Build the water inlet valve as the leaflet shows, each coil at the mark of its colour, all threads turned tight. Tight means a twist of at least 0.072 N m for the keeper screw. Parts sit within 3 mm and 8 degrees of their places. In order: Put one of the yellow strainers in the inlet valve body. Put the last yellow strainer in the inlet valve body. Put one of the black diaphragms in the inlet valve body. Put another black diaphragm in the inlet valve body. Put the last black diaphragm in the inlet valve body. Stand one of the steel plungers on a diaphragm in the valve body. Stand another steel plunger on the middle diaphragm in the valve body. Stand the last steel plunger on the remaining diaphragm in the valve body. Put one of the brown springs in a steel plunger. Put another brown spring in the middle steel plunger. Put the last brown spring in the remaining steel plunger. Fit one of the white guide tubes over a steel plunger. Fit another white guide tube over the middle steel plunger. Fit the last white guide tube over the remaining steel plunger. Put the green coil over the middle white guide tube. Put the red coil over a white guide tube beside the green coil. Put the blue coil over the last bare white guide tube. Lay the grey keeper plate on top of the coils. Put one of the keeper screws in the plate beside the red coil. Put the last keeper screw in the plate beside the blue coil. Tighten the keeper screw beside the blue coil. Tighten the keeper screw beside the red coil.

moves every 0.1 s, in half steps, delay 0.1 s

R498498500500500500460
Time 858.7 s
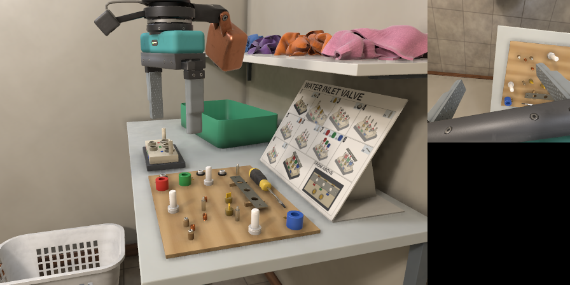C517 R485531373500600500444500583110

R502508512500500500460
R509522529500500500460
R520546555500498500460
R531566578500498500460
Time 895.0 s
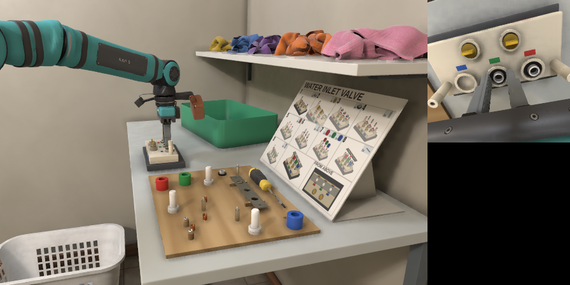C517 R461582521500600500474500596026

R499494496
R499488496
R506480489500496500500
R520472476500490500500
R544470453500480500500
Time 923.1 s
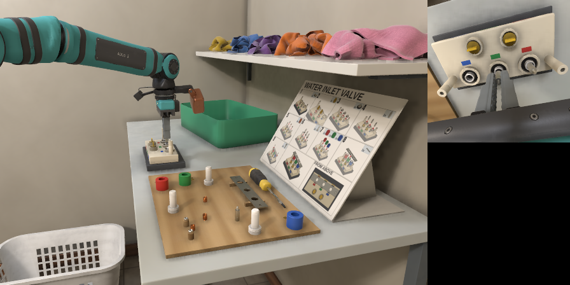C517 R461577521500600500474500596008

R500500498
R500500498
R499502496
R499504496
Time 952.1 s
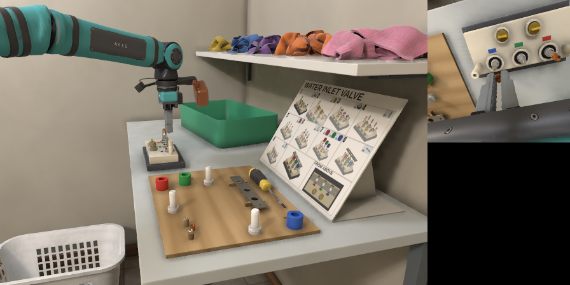C517 R464569512500600499474501597009

R486520543
R493514520
hold
hold
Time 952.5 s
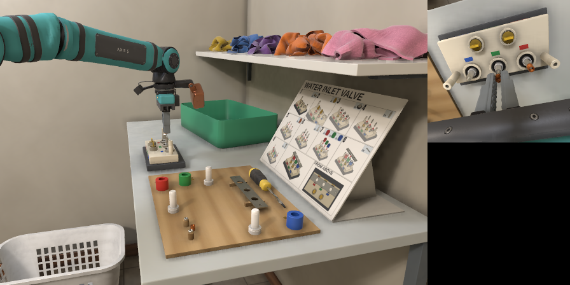C517 R461572521500600500474500597009

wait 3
R501496496
R501496494
hold
hold
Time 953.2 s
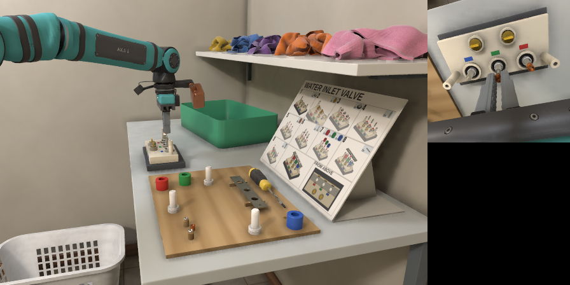C517 R461572521500600500474500597009

hold
R500498498
R500502498
R500506498
R500506498
hold
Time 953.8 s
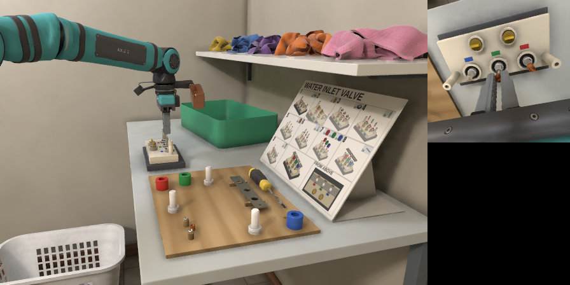C517 R461573520500600500474500597009

R499500496
R499500496
R500504498
R500506498
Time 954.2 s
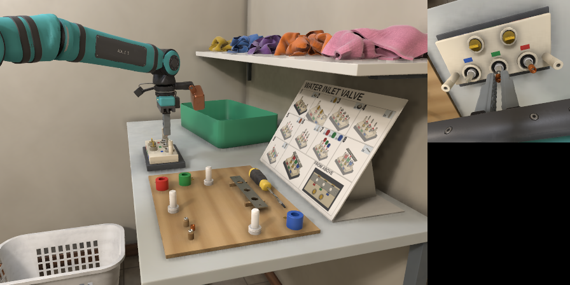C517 R461574520500600500474500597009

R500508498
R499506496
hold
hold
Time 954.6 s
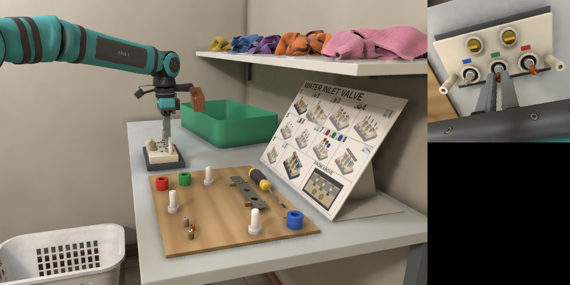C517 R461575520500600500474500597009

hold
R500498498500500500512
hold
hold
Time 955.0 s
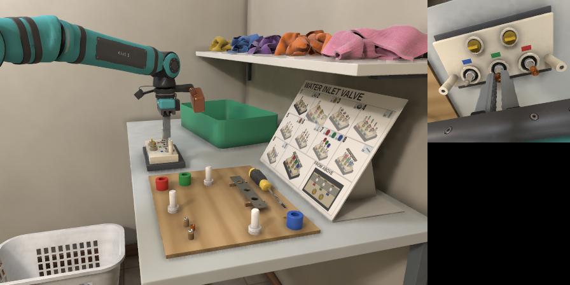C517 R461576520500600500474500597012

hold
R498494498
R498484498
R499472494
R505460475500506500500
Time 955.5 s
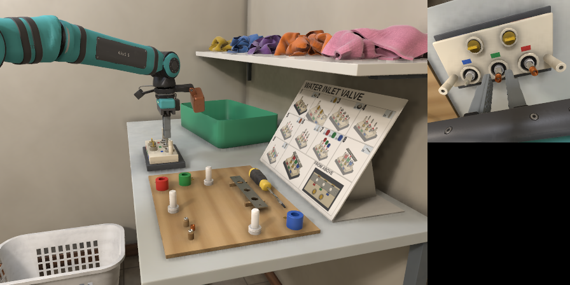C517 R461575521500600500474500597021

R511454447500512500500
R520460409500520500500
R525474380500528500500
R529490360500536500500
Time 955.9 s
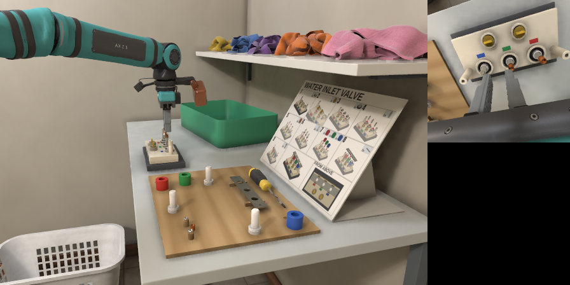C517 R463568513500600500480500598021

R530498354500540500500
R532506352500544498500
R532508352500546498500
R532512352500550498500
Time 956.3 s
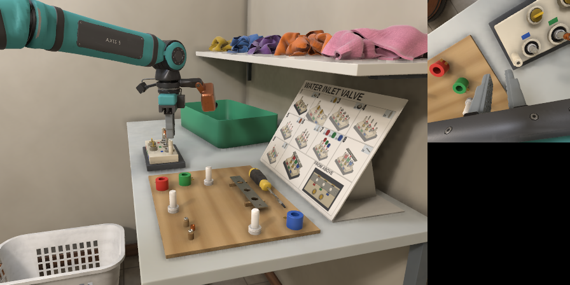C517 R469568488500600500504500600021

R532512352498552500500
R532514352498552500500
R532514352498552500500
R532516352500550498500
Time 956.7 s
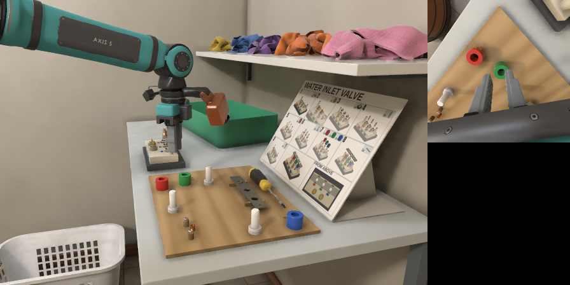C517 R475570461500600500535500594021

R532516352498550498500
R532518354498548498500
R532520356498546500500
R531526358498540500500
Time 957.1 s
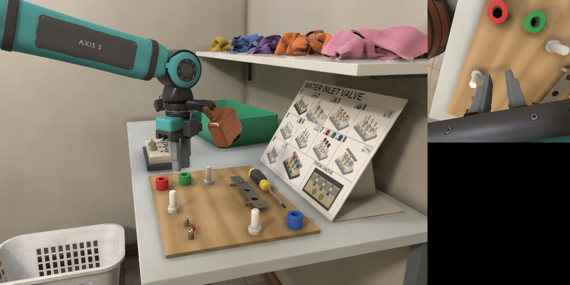C517 R482574435500600501563500578021

R530530362498534500500
R525534380498528498500
R521538403498520498500
R513538437498512498500
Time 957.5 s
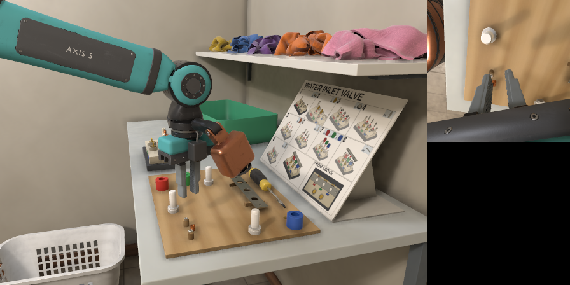C517 R487579411500600501579500562021

R508534466
R502522487
hold
hold
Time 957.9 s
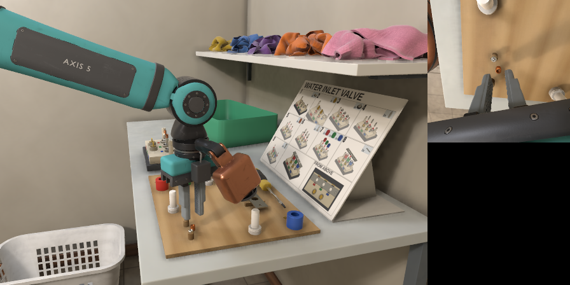C517 R489585402500600500582500557021

hold
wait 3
R498498502
hold
hold
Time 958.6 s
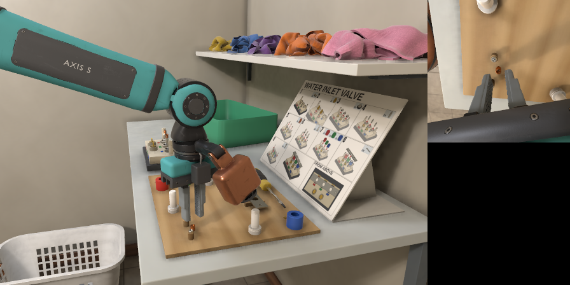C517 R489586402500600500582500557021

hold
R496514501
R496528501
R496536501
R498528498
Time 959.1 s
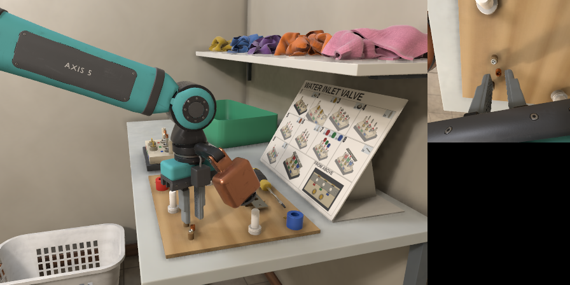C517 R489588402500600500582500557021

R498516498
hold
hold
hold
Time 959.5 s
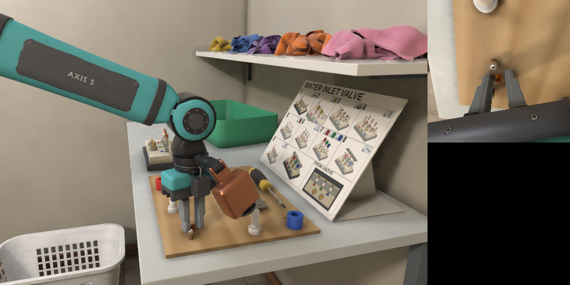C517 R489592402500600500582500557021

R498498500500500500487
hold
hold
hold
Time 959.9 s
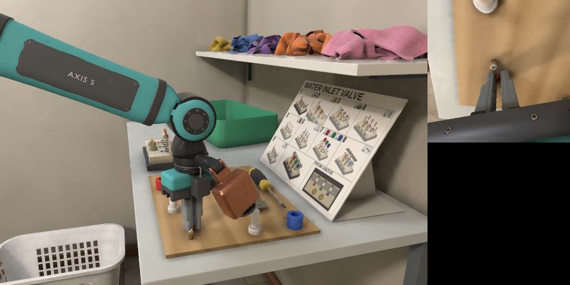C517 R489592402500600500582500557009

hold
R498496500500500500497
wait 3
R498494500
R498484500
R496456511500496500500
R493428528500494500500
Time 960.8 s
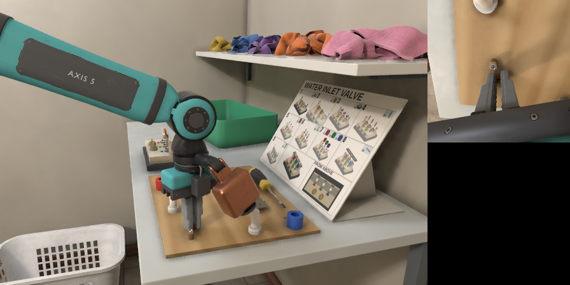C517 R489592402500600500582500557009

R485412562502488500500
R477412596500486500500
R470428625500482500500
R469446640500480500500
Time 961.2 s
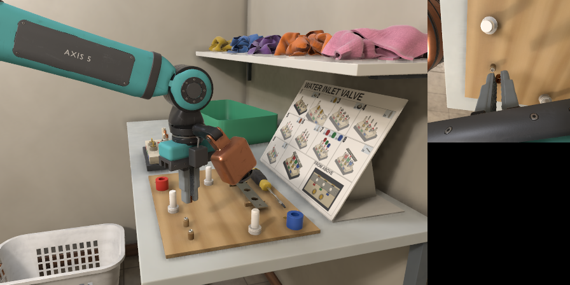C517 R487578412500600500578500562009

R466464647502478500500
R466476649502476500500
R464482649502476500500
R465488651500476502500
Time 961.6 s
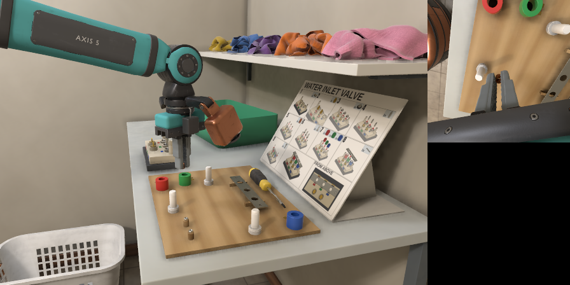C517 R481570437501600500569500572009

R465492651500476502500
R467494651502476502500
R465494651502476500500
R465496651502478500500
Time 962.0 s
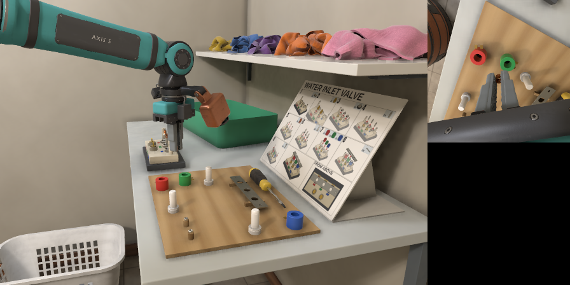C517 R475568465500600499557501582009

R467498651502480500500
R470500644502482502500
R473504629502486502500
R475508608502490502500
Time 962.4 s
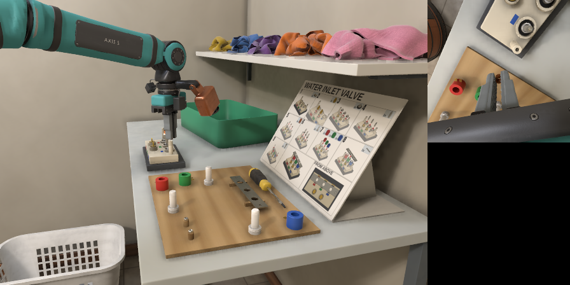C517 R468568492500600499546500589009

R483516574
R490518545502498500500
R495514517
hold
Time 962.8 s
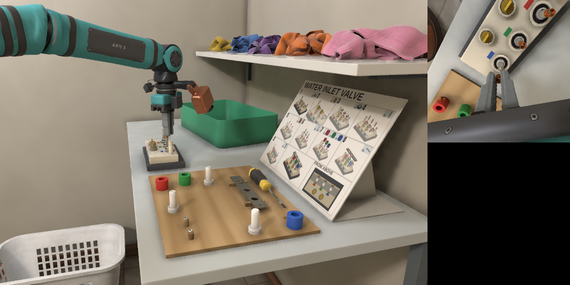C517 R464571507500600500542500591009

hold
R500498498
hold
hold
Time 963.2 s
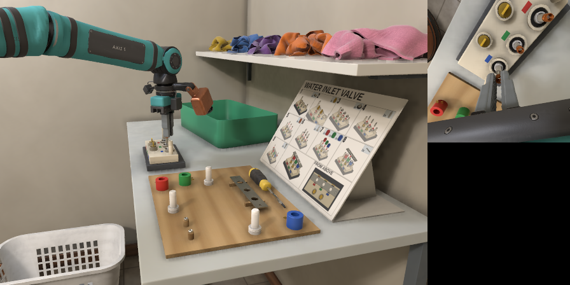C517 R464572508500600500542500591009

hold
R501496496
R501496494
hold
hold
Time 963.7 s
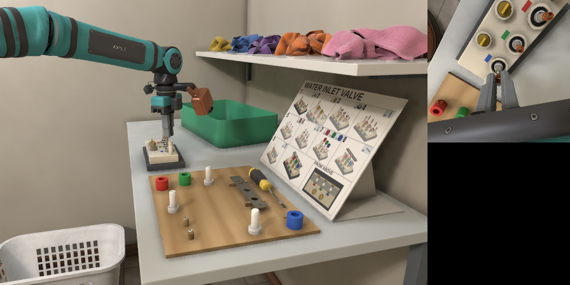C517 R464572508500600500542500591009

hold
R500498498
R500502498
R500506498
R500506498
R500504498
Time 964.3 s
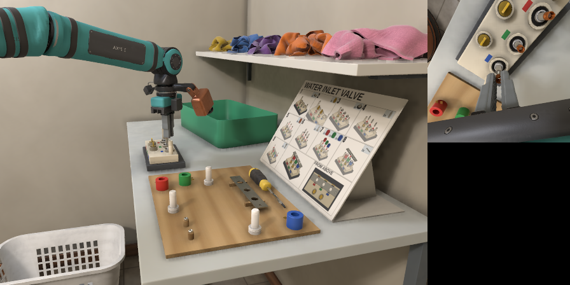C517 R464572508500600500542500591009

hold
R500500498
R500502498
R500506498
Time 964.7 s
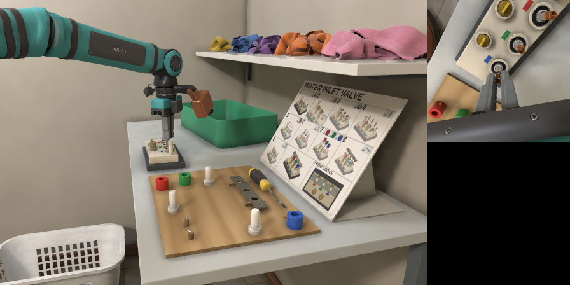C517 R464573508500600500542500591009

R499506496
R499506496
hold
hold
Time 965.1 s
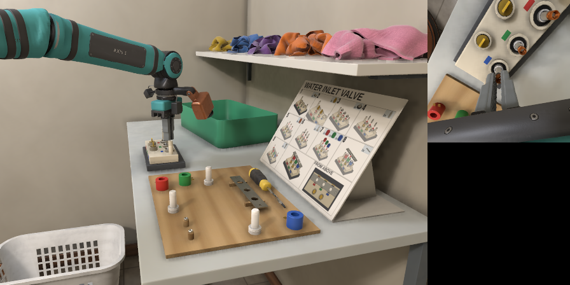C517 R464575508500600500542500591009

hold
R500498498500500500519
hold
hold
